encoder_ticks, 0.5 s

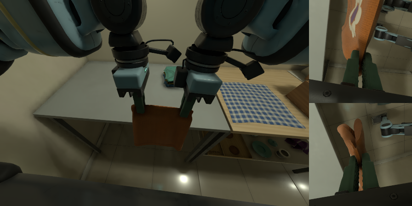R joints 140 26 -86 110 120 -92 -4, 387 -56 1027, -16 7 -98, -99 -1 16, 8. L joints 137 27 -83 110 119 -95 -3, 388 63 1028, -16 -7 -98, -99 -1 16, 7. Torso joints 355. Base. Head 6 49. Camera 210 8 1253, 66 7 -75, 10 -99 0
3643,2344,1068,3296,3417,997,1997,8,3611,2357,1105,3303,3399,968,2018,7,355,0,0,2048,2113,2603

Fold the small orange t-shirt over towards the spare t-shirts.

3580,2353,1015,3330,3354,1059,1999,8,3552,2368,1047,3337,3338,1031,2010,8,355,0,0,2048,2114,2603
